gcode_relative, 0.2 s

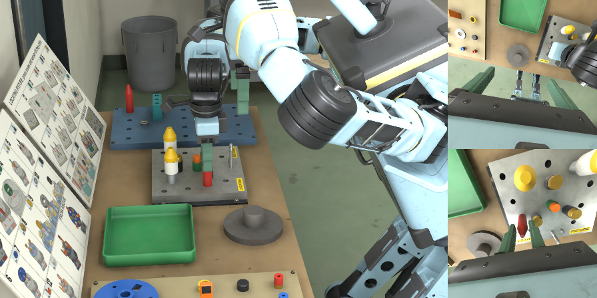R 458 31 64, 0 0 -100, 1 -100 0, 27. L 401 163 281, 0 0 -100, 0 -100 0, 110. Base. Camera 541 1476 855, -7 -88 -46, -100 9 0

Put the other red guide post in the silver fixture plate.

T1 G91 G1 X0.1 Y0.0 Z24.3
